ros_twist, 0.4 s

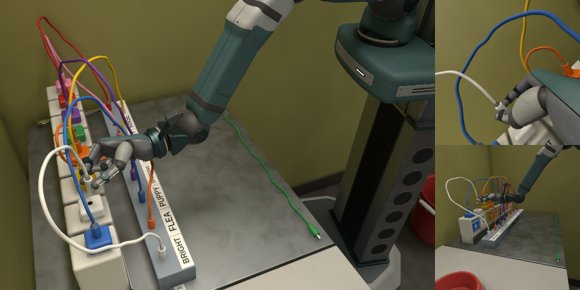R 780 334 229, 50 85 -14, 86 -50 4, 2, tips 16 34 124, 16 57 125, 7 45 62. Base. Camera 636 862 726, -13 -76 -64, -99 16 1

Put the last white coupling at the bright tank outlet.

twist: {linear: {x: 0.010, y: 0.003, z: -0.025}, angular: {x: 0.00, y: 0.00, z: 0.00}}
gripper: {position: 0.000}
thumb: {thumb_x: -0.003, thumb_y: -0.035, thumb_z: 0.017}
index: {index_x: -0.007, index_y: 0.034, index_z: 0.020}
middle: {middle_x: 0.000, middle_y: 0.000, middle_z: 0.000}
cmd_vel: {linear: {x: 0.000, y: 0.000}, angular: {z: 0.000}}
